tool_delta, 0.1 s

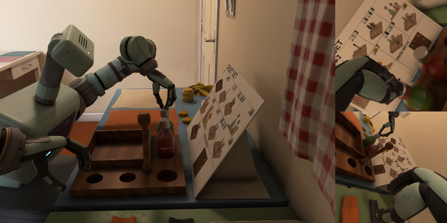R -188 310 461, 40 91 8, 63 -34 70, 40, tips 13 13 104, 18 66 105, 4 65 105. L -18 322 864, 1 100 0, -95 0 32, 2, tips 13 -32 104, 18 -46 105, 3 -47 105. Base. Camera 482, -1 37 93, 100 2 0

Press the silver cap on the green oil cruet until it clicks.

R500500500500500500499t500500500i500500500m500500500 L500501505500500500501t500500500i501500500m500500500 B500500500
